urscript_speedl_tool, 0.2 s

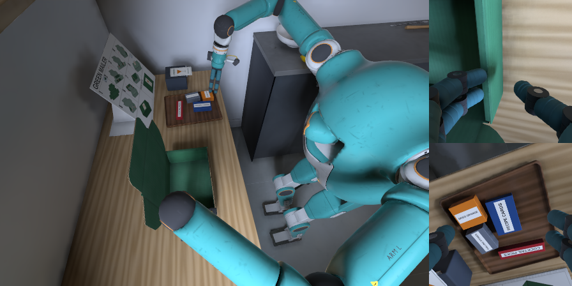R -1 551 756, -14 99 1, -13 0 -99, 93, tips 0 -56 146, 12 55 147, -12 55 147. L -88 612 182, -7 97 22, 6 23 -97, 29, tips 0 22 146, 12 -22 147, -12 -25 149. Base. Camera 1508, 0 80 60, 100 0 0

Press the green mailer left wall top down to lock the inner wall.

speedl(in_tool([-0.047, 0.008, 0.053, 0.16, 0.01, 1.14]), a=5) # right
rq_move(42) # right
set_thumb([0.000, -0.008, 0.001]) # right
set_index([0.000, 0.000, 0.000]) # right
set_middle([0.000, 0.000, 0.000]) # right
speedl(in_tool([0.023, 0.026, -0.123, -0.01, -0.10, 1.21]), a=5) # left
rq_move(188) # left
set_thumb([0.000, 0.012, 0.000]) # left
set_index([0.000, -0.007, -0.001]) # left
set_middle([0.000, 0.005, -0.011]) # left
set_base([0.000, 0.000, 0.00])
